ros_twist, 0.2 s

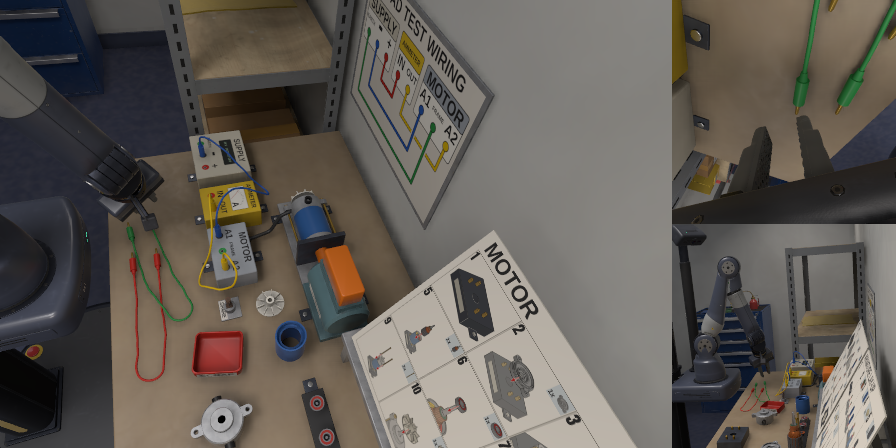R 294 130 55, 5 41 -91, -79 -54 -28, 26. Base. Camera 430 -483 765, 28 53 -80, 94 -31 12

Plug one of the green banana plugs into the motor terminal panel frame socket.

twist: {linear: {x: -0.086, y: -0.079, z: -0.008}, angular: {x: 0.70, y: 0.89, z: -0.64}}
gripper: {position: 0.026}
cmd_vel: {linear: {x: 0.000, y: 0.000}, angular: {z: 0.00}}
